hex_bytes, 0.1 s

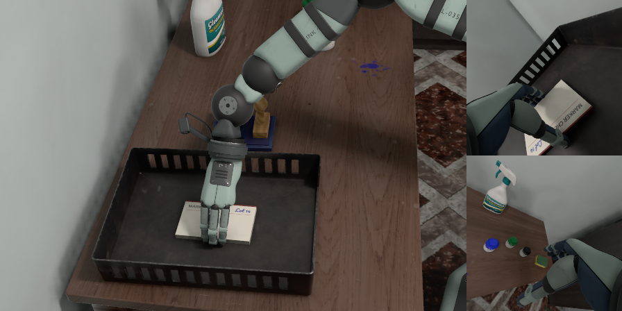R 295 513 1220, 0 100 0, -57 0 82, 81, tips 13 -10 103, 18 89 104, 3 90 105, -11 90 102. L -102 832 712, -10 100 -2, 18 4 98, 75, tips 12 7 104, 17 -80 106, 3 -81 105, -11 -81 102. Camera 1607, -6 69 72, 100 8 0

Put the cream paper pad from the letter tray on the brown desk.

8018008008008008000008008008008008008008008008008008008008008007F88008008004447FE7F47FB80180E7FE802815800800800800
